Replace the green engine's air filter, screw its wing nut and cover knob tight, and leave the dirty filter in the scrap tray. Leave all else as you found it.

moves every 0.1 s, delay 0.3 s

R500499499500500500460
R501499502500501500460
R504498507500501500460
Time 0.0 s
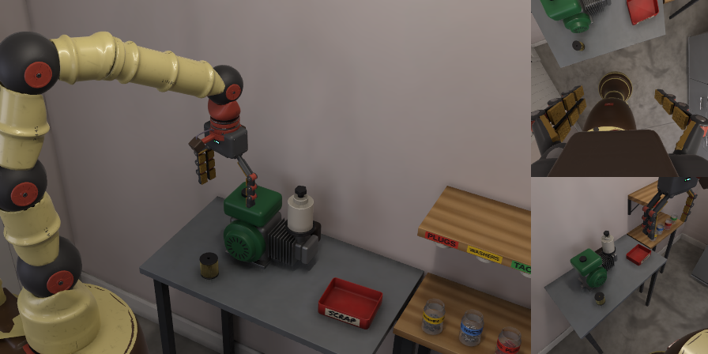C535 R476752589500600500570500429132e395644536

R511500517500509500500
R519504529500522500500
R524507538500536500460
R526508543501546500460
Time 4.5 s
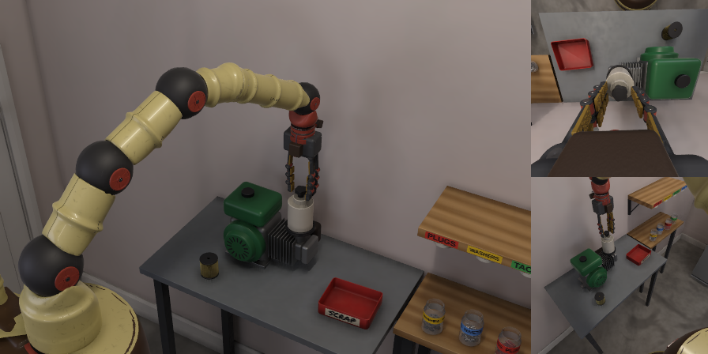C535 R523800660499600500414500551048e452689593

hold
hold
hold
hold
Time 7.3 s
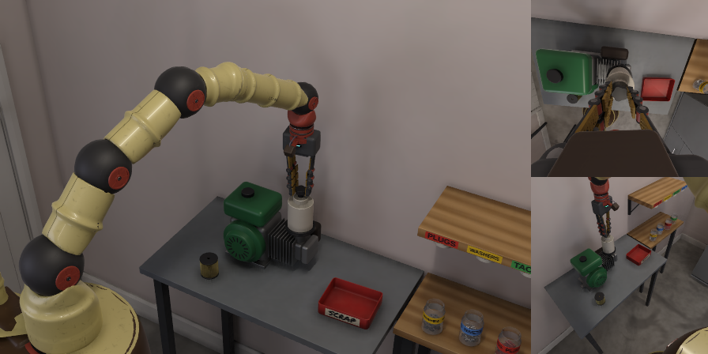C535 R523800661501600500596499471029e451689593

R500498496499442501500
R500498496499442500500
R500498497499442500500
R500498497499442500500
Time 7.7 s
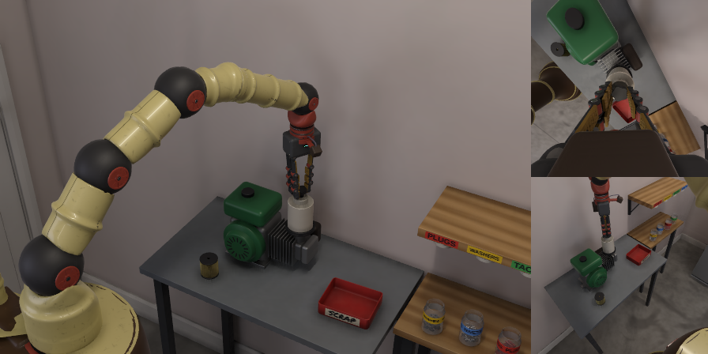C535 R522800661500600501584499554029e451689593

R500498497499442500500
R501498497500443500500
R501498497500449499500
R500498498500458499500
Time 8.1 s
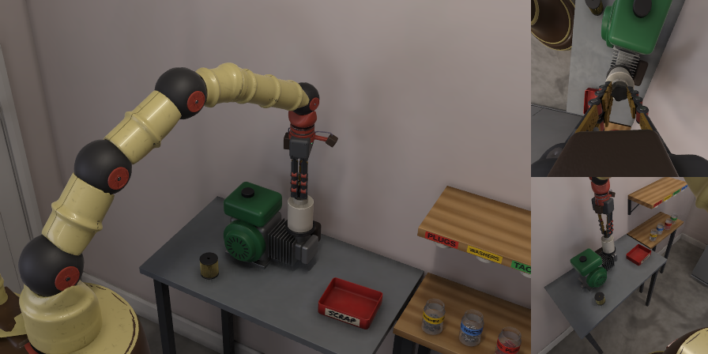C535 R522800661500600501523499597029e451689593

R500498498500476499500
R500498498500492499500
hold
hold
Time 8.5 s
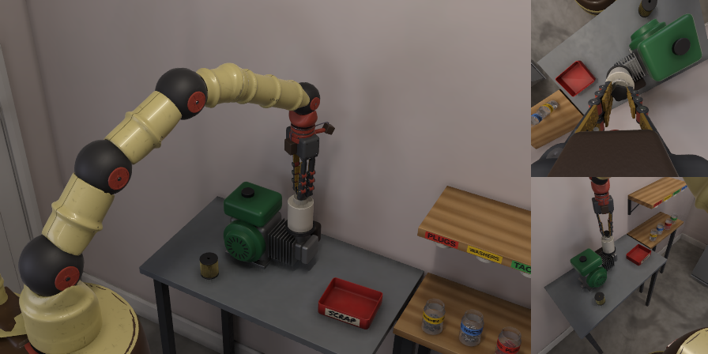C535 R522800661499600500447500585029e452690593

hold
hold
R500498497
hold
hold
R500497497500500499512
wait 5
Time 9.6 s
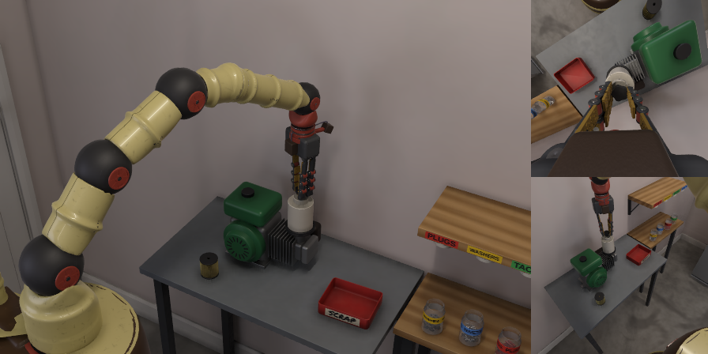C535 R522800661499600500445499583029e452689593

R500498499
hold
R500499499500509500500
R499499499500525500500
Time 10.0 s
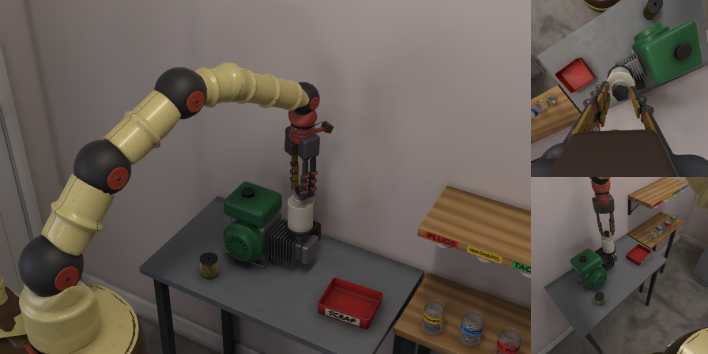C535 R523799660500600500445500583041e451689592

R499498498500541500500
R499498498500552500500
R500498498500557500500
R500499499500559500500
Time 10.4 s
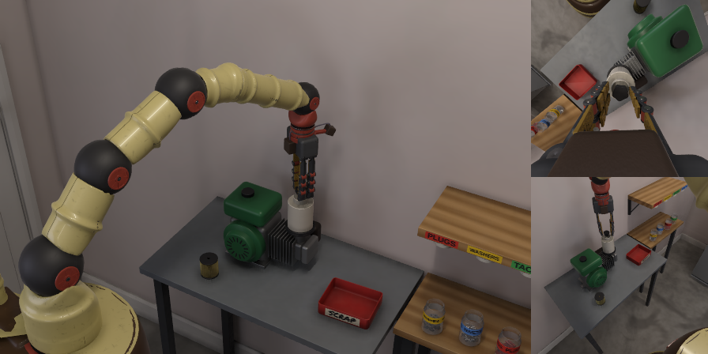C535 R523799660500600500460500591041e451689593

R500499499500559500500
R499499498500559500500
R499498498500559500500
R499498498500558500500
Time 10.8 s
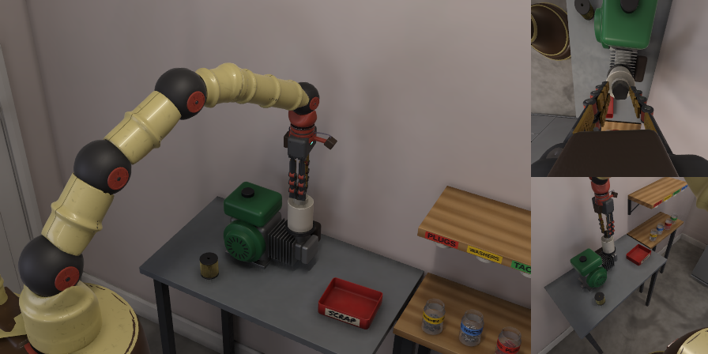C535 R523799660500600500539500592041e451689593

R500498499500558500500
R500498499500559500500
R500498499500559500500
R499498498500559500500
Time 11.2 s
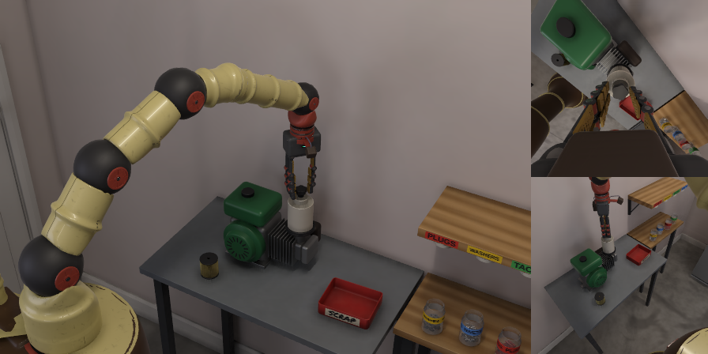C535 R522800660500600500598500518041e451689593

R499499498500559500500
R500499498500559500500
R500498499500558500500
R500498499500558500500
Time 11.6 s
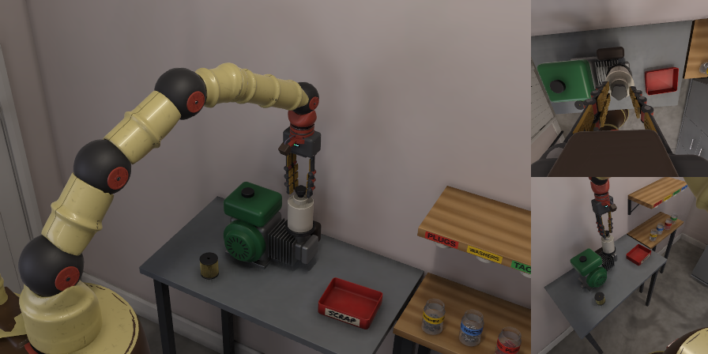C535 R522799660500600500583499444041e451689593

R500498498500559500500
R500499498500559500500
R500498498501559500500
R499498498501559500500
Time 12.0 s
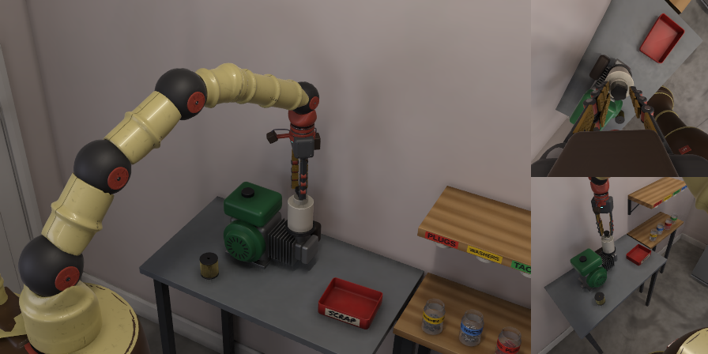C535 R523800661500600499498499400041e451690593

R500498498500555500500
R500499498500548500500
R500499499500533500500
R499498498500515500500
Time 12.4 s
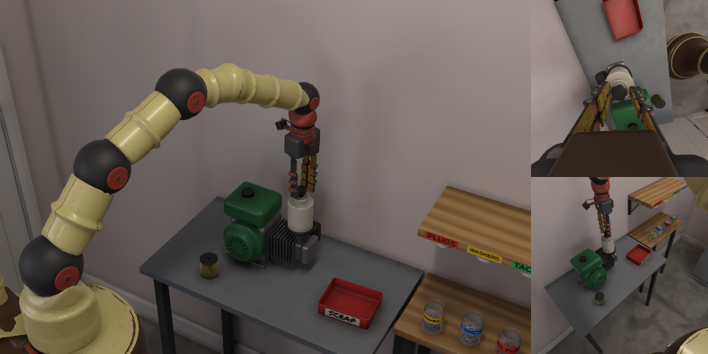C535 R523799660500600500422500437041e451690593

Re506504506
hold
hold
hold
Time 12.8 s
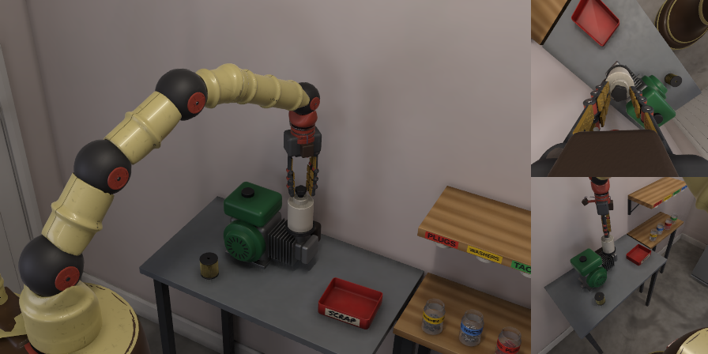C535 R523800660500600500404500473041e452690593

R500498499500500500478
hold
hold
hold
hold
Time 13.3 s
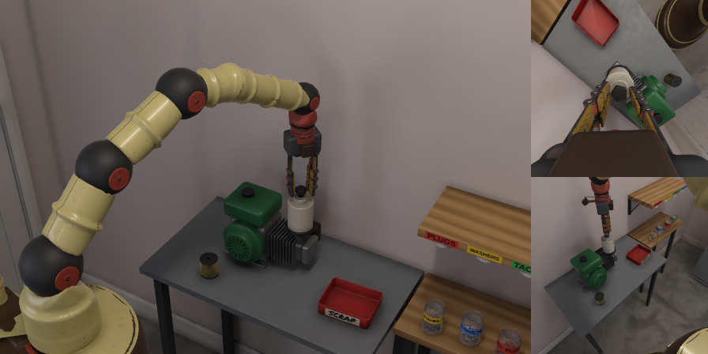C535 R523800660500600500404500473041e452690593

hold
hold
hold
hold
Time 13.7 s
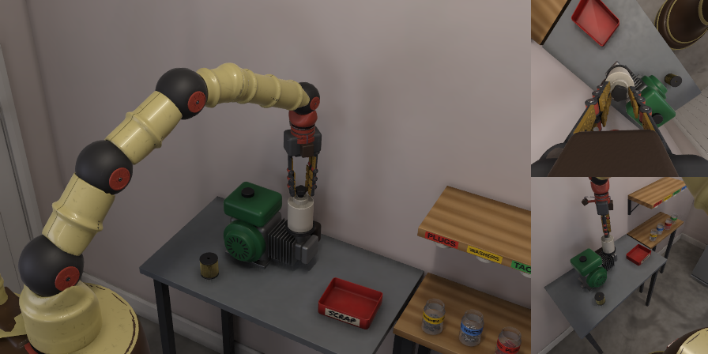C535 R523800660500600499404500473036e452690593

hold
R499498498500491500500
R499498498501474500500
R499498498501459500500
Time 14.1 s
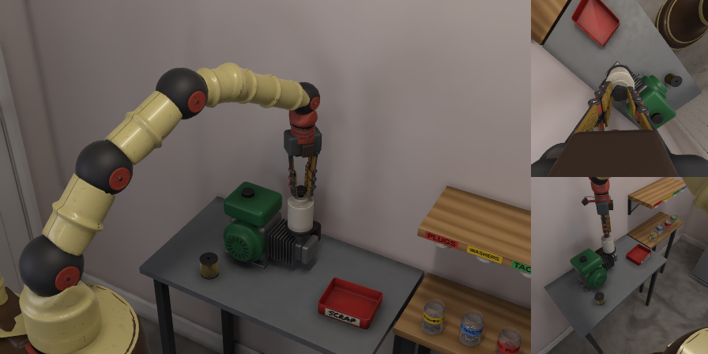C535 R523800661500600500404500473029e452690593

R499498498501448500500
R499498498501442500500
R498498498501441500500
R498498498500441500500
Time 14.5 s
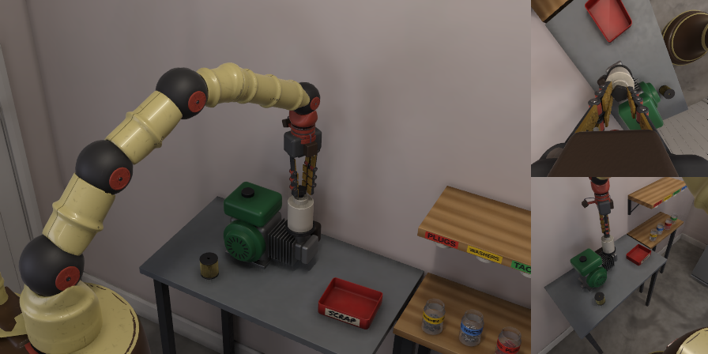C535 R523800661500600500414500450029e452689593

R498498497500440500500
R498498497500440501500
R498498497500441501500
R498498496500441501500
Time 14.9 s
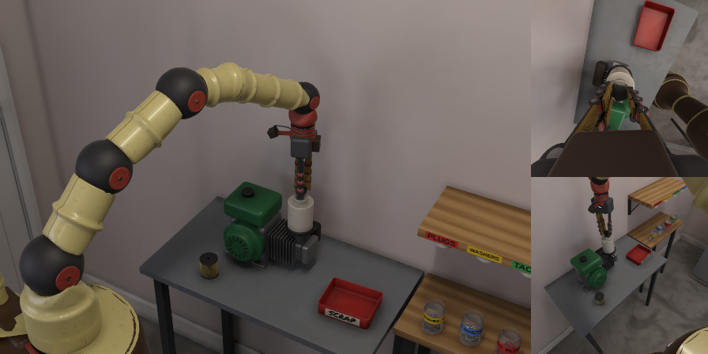C535 R523800661500600500491500400029e451689593

R498498496500440501500
R499498496500440501500
R499498496500440501500
R499498496500441501500
